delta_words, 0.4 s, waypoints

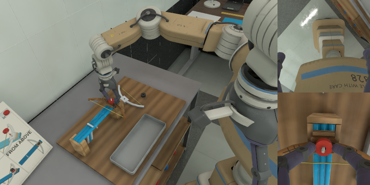R -169 707 661, 1 100 0, 84 0 -55, 26, tips 0 -21 145, 0 21 146. L 139 332 175, 0 100 0, -27 0 96, 126, tips 0 75 146, 0 -74 147. Base. Camera 848, -4 71 70, 100 5 0

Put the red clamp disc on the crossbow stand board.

R up 2 away 2 close 16t500508498i500487496 L right 0 tipaway 0 B500500500
